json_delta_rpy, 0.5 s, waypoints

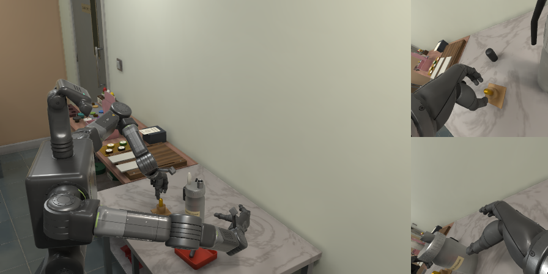R 566 106 143, -31 93 -18, 95 31 0, 96, tips 15 -10 123, 21 102 125, 4 104 126, -12 104 122, -28 103 103. L 317 348 102, 0 0 -100, -44 -90 0, 40, tips 15 -19 124, 24 -74 125, 6 -74 125, -10 -40 66, -21 -39 59. Base. Camera 203 -1186 1021, 18 90 -39, 98 -19 2

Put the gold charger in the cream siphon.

{"right": {"position": {"x": 0.2, "y": 0.0, "z": -0.1}, "thumb": {"thumb_x": 0.3, "thumb_y": -0.8, "thumb_z": 0.2}, "index": {"index_x": 0.1, "index_y": 1.9, "index_z": -0.1}, "middle": {"middle_x": 0.1, "middle_y": 0.7, "middle_z": 0.0}, "ring": {"ring_x": 0.0, "ring_y": 0.4, "ring_z": 0.0}, "little": {"little_x": 0.0, "little_y": -0.7, "little_z": 0.7}}, "left": {"position": {"x": -0.5, "y": 0.2, "z": -34.0}, "rotation": {"roll": 0.0, "pitch": -0.1, "yaw": 0.0}, "grip": 0.26, "thumb": {"thumb_x": 0.1, "thumb_y": -8.7, "thumb_z": 0.0}, "index": {"index_x": 0.0, "index_y": 7.7, "index_z": 0.0}, "middle": {"middle_x": 0.0, "middle_y": 8.6, "middle_z": 0.0}, "little": {"little_x": 0.4, "little_y": 0.1, "little_z": -0.9}}}
